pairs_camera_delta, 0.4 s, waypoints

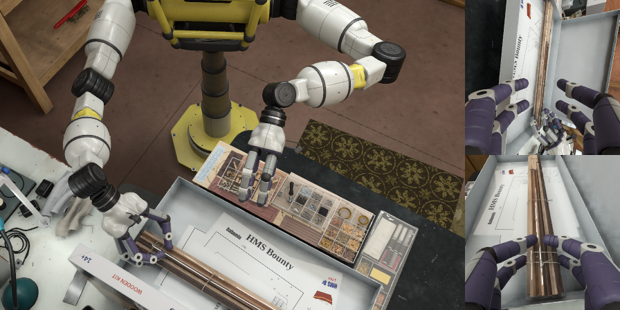R -239 311 1572, 57 70 43, -57 72 -40, 11, tips 29 -23 228, 29 13 225, -29 50 234, -29 -50 234. L 67 134 1535, -24 97 -1, -14 -4 -99, 67, tips 29 46 234, 29 -46 234, -29 -46 235, -29 47 234. Camera 1766, 0 -49 -87

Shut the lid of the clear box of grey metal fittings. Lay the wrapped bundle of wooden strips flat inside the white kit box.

R: position x=+0 y=+7 z=+11 rotation rx=+0.2 ry=-0.4 rz=+0.2 grip=+18 thumb thumb_x=+0 thumb_y=-8 thumb_z=+3 index index_x=+0 index_y=+11 index_z=+4 middle middle_x=+0 middle_y=-27 middle_z=-6 ring ring_x=+0 ring_y=+27 ring_z=-6 | L: position x=+0 y=+0 z=+0 thumb thumb_x=+0 thumb_y=+1 thumb_z=+0 index index_x=+0 index_y=+0 index_z=+0 middle middle_x=+0 middle_y=+0 middle_z=+0 ring ring_x=+0 ring_y=+0 ring_z=+0
